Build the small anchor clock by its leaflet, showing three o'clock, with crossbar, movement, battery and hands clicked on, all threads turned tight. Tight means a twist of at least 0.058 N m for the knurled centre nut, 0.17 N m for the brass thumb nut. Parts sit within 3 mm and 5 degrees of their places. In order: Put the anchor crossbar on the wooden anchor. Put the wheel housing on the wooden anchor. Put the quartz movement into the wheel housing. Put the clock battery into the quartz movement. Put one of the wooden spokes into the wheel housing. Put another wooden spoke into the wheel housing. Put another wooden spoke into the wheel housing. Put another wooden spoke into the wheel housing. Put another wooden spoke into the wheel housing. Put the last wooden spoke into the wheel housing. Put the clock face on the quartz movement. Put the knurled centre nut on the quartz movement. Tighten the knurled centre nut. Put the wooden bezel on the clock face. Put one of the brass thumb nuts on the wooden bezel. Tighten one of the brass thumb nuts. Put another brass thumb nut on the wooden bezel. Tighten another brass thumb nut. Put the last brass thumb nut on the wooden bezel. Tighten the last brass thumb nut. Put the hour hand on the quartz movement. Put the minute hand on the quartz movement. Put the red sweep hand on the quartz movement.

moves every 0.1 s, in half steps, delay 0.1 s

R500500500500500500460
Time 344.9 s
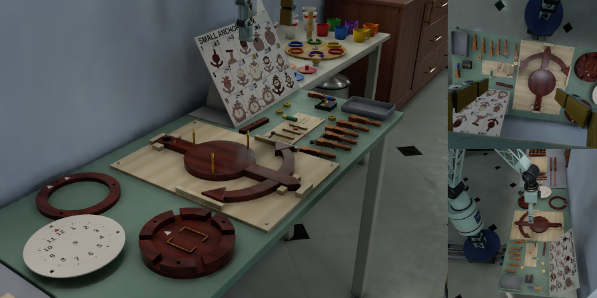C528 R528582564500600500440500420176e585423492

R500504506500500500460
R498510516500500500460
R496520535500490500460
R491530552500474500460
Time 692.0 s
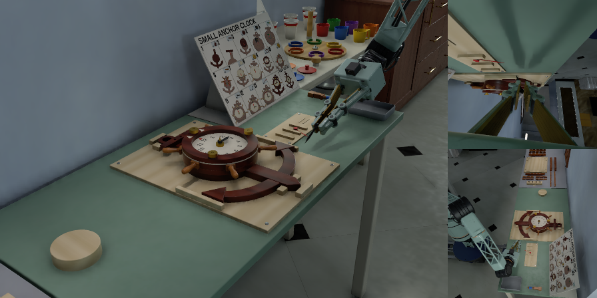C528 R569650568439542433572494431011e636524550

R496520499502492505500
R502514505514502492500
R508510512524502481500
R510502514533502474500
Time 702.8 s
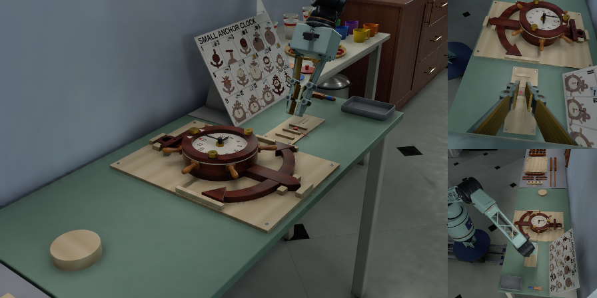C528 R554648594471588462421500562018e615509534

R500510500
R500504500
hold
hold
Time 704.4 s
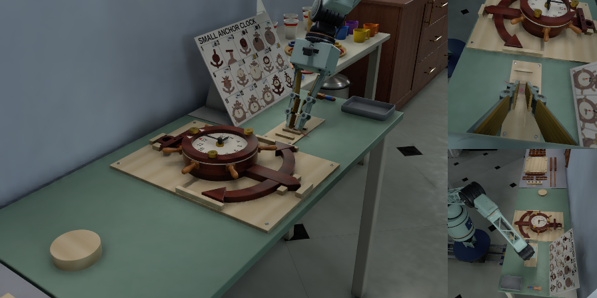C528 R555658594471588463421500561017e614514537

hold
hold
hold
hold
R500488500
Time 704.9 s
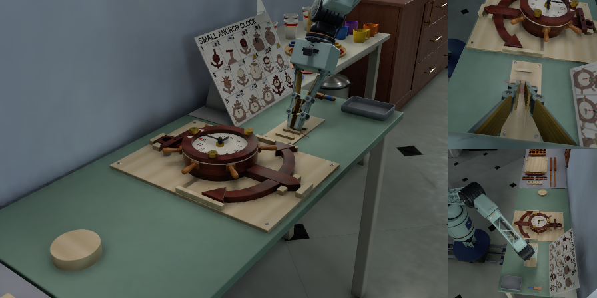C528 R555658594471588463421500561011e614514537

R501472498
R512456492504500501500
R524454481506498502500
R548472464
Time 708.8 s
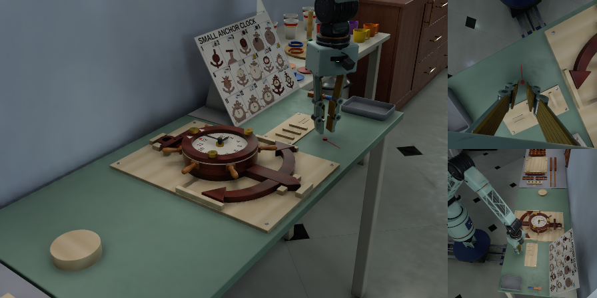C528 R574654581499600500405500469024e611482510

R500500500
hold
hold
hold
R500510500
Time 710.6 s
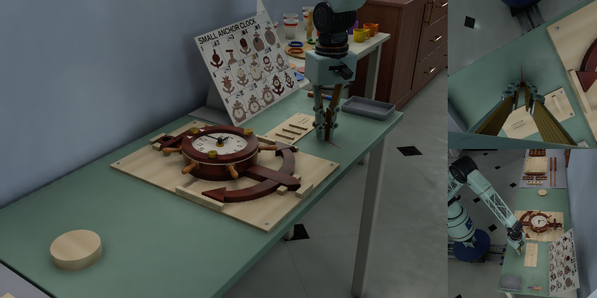C528 R574661581500600500405500469011e609486513

hold
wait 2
R500486500
R496470499
R482448491500502500500
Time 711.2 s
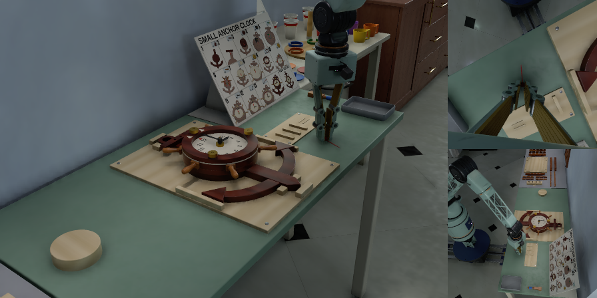C528 R574660581500600500405500469011e609486512

R462436481498506499500
R432434466498512499500
R406444454498520499500
R390454446498524499500
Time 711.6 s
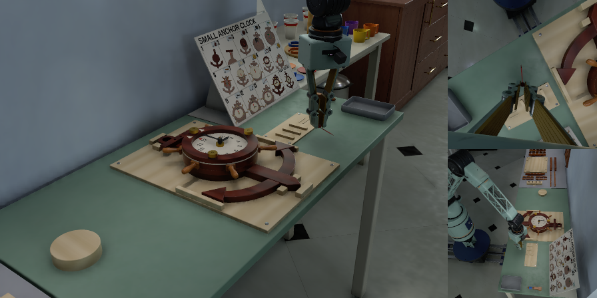C528 R566647577500600501403500474011e608479504

R388462445500526500500
R388466445499526502500
R386464446499526504500
R386466446497528503500
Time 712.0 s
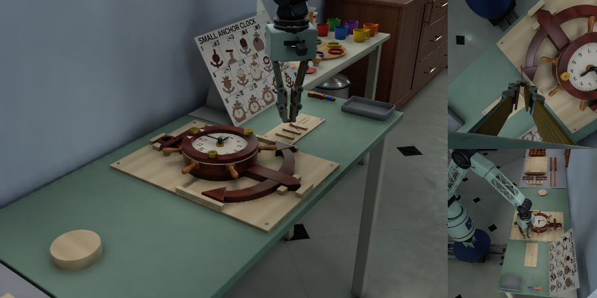C528 R542638565502600501400502493011e596477493

R386466444497528503500
R386468444499526504500
R390472446499524504500
R401488452499520504500
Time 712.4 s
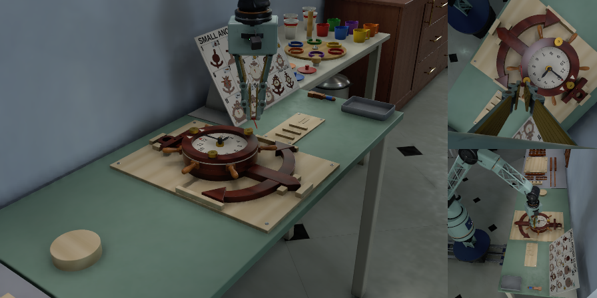C528 R517630553501600501401501514011e585478485

R417506460499512504500
R445528475499506504500
R471542487
R489540496
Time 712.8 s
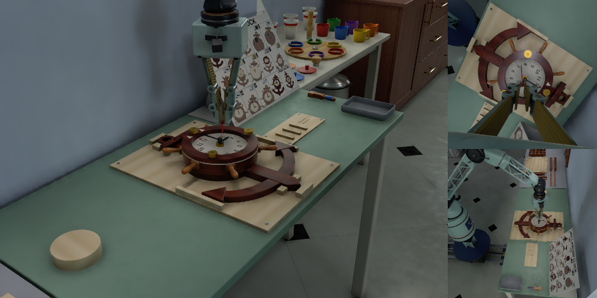C528 R499631544502600501403502525011e574482481

R498528499
hold
R502504501
hold
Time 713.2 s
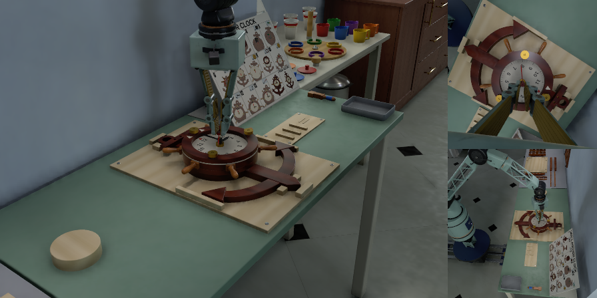C528 R498637544500600500403500525011e573485482

hold
R501502503
R503504503500502500500
R501506503
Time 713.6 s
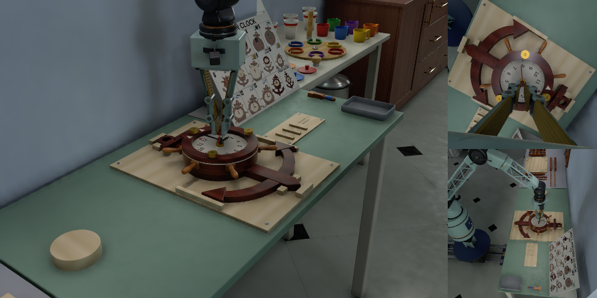C528 R498637544500600500403500525011e573485482

R500508500
R500510500
R500510500
hold
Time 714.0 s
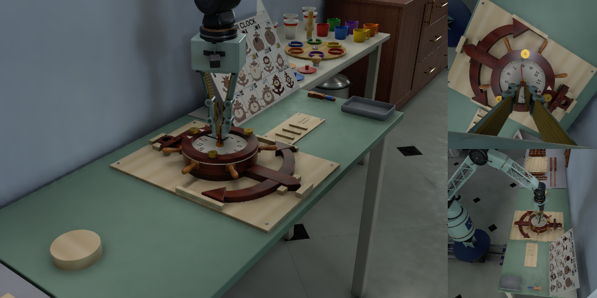C528 R498639544500600500403500526011e572486483

hold
hold
hold
R500506500
R500510500
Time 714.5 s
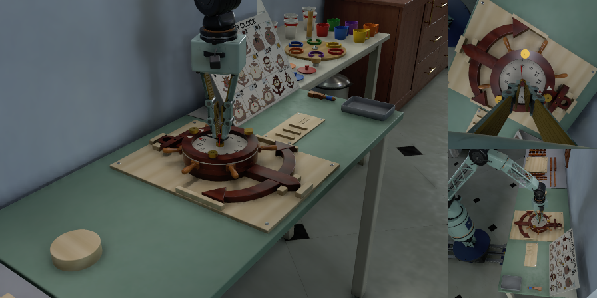C528 R498639544500600500403500526011e572486483

R500514500
R500518500
hold
hold
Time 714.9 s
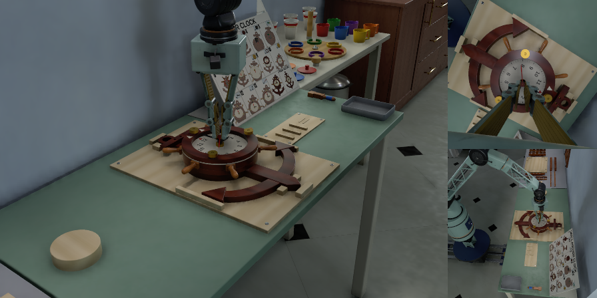C528 R498640544500600500403500526011e572486483

R499508502
R499502502
R500500500
hold
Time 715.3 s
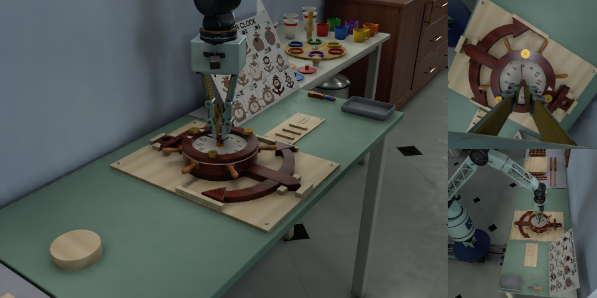C528 R498640544500600500403500526011e572486483

hold
R499500502500500500511
hold
hold
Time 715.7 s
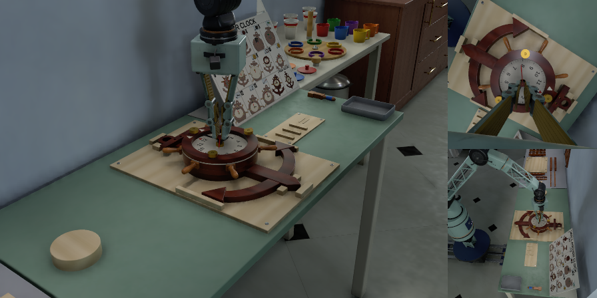C528 R498640544500600500403500526011e572486483

hold
hold
hold
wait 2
R500490500
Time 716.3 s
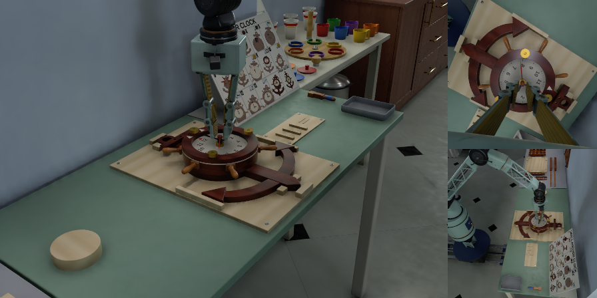C528 R498640544500600500403500526022e572486483

R500478500
R500456500
R500438500500500500540
R501422498500500500540
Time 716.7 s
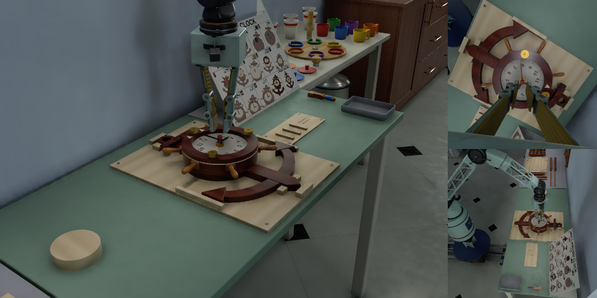C528 R498633544499600501403499526022e574484481

R500422500498500499540
R500432500499500497540
R500448500499500497540
R500466500498500499540
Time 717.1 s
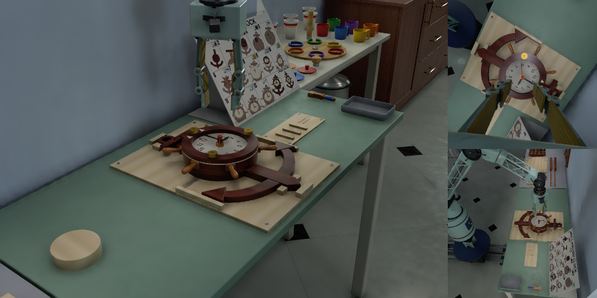C528 R498617544500600501403499526071e578477477

R499480502500500500540
R500494500500500500540
R501500498498500499540
R502500501498500499540
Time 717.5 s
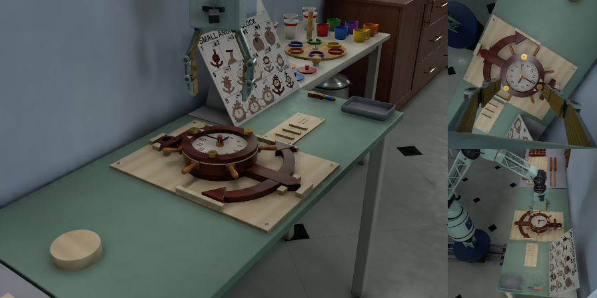C528 R498613544499600500403499526128e580476476

R500500500500500500540
hold
hold
hold
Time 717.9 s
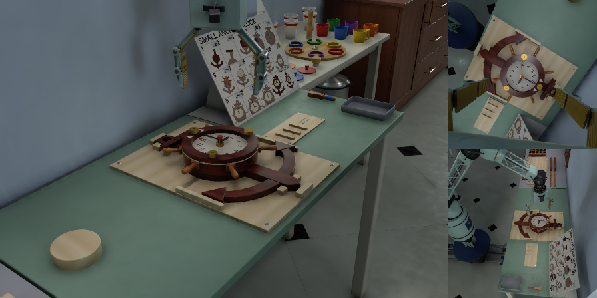C528 R498613544499600500403499526175e580476476

hold
hold
hold
hold
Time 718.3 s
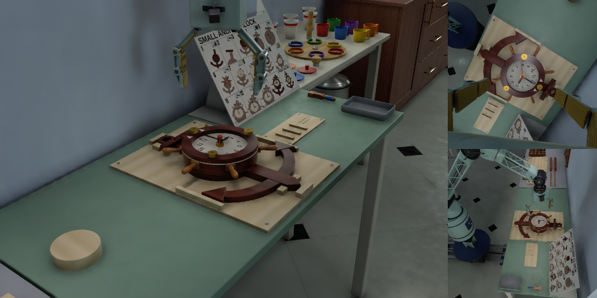C528 R498613544500600500403499526176e580476476

hold
hold
hold
hold
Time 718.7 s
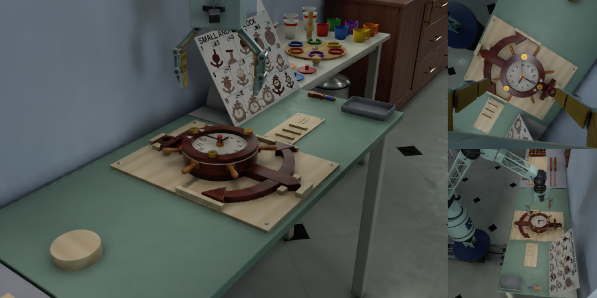C528 R498613544500600500403499526176e580476476

done
